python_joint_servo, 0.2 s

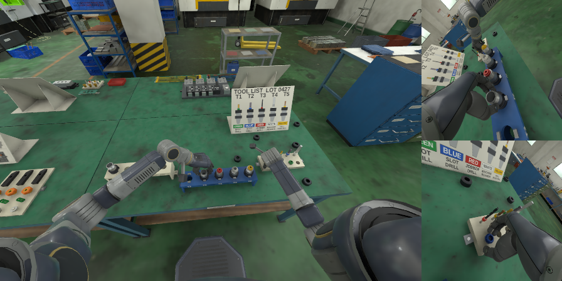R joints 69 28 -80 83 -5 -71 65, 494 -366 38, 0 0 -100, 65 -76 0, 32, tips 15 23 125, 24 70 125, 6 71 125, -10 40 66, -21 39 60. L joints 37 46 -85 91 65 -63 -32, 427 0 124, -1 0 -100, -20 98 0, 23, tips 14 -30 124, 23 -68 125, 5 -67 125, -10 -43 56, -22 -42 51. Torso joints 733. Base. Camera 111 -8 740, 64 -6 -77, -9 -100 0
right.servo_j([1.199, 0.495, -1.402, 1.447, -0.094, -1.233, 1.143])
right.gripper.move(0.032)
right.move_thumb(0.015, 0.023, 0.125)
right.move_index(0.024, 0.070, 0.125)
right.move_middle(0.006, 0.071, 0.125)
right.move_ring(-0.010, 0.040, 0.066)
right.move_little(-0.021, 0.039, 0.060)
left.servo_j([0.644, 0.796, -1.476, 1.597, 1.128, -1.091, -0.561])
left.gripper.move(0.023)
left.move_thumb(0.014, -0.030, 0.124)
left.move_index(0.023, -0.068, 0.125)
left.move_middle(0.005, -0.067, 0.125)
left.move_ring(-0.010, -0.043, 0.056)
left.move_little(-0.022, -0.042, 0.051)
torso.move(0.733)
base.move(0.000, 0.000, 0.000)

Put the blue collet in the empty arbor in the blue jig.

right.servo_j([1.198, 0.495, -1.402, 1.446, -0.094, -1.233, 1.143])
right.move_index(0.024, 0.070, 0.126)
right.move_middle(0.006, 0.070, 0.125)
left.servo_j([0.645, 0.797, -1.475, 1.596, 1.129, -1.092, -0.564])
left.gripper.move(0.008)
left.move_thumb(0.017, -0.056, 0.113)
left.move_index(0.021, -0.053, 0.120)
left.move_middle(0.005, -0.055, 0.120)
left.move_ring(-0.011, -0.042, 0.056)
left.move_little(-0.021, -0.041, 0.051)
